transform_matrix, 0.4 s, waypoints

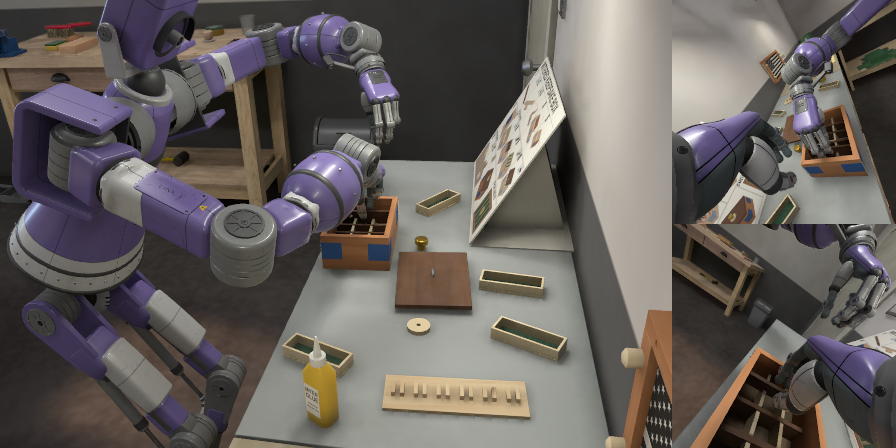R 460 130 926, -1 21 -98, 1 98 21, 14, tips 15 32 125, 24 61 125, 6 61 125, -10 41 66. L 478 237 1043, 8 -15 -99, -49 86 -17, 22, tips 15 -29 124, 24 -65 125, 6 -66 125, -10 -40 66. Base. Camera 688 -1031 1507, -22 86 -46, 98 21 -6
right matrix: -1.000 0.013 -0.015 0.460 0.009 0.978 0.207 0.130 0.017 0.207 -0.978 0.926; gripper: 0.014; thumb: 0.015 0.032 0.125; index: 0.024 0.061 0.125; middle: 0.006 0.061 0.125; ring: -0.010 0.041 0.066
left matrix: -0.869 -0.488 0.085 0.478 -0.495 0.856 -0.149 0.237 0.000 -0.172 -0.985 1.043; gripper: 0.022; thumb: 0.015 -0.029 0.124; index: 0.024 -0.065 0.125; middle: 0.006 -0.066 0.125; ring: -0.010 -0.040 0.066
base: 0.000 0.000 0.000

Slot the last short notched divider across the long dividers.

right matrix: -0.975 0.223 -0.008 0.458 0.223 0.975 0.010 0.135 0.010 0.008 -1.000 0.938; gripper: 0.019; thumb: 0.015 0.028 0.125; index: 0.024 0.066 0.125; middle: 0.006 0.066 0.125
left index: 0.023 -0.066 0.125; middle: 0.006 -0.065 0.125; ring: -0.010 -0.041 0.066
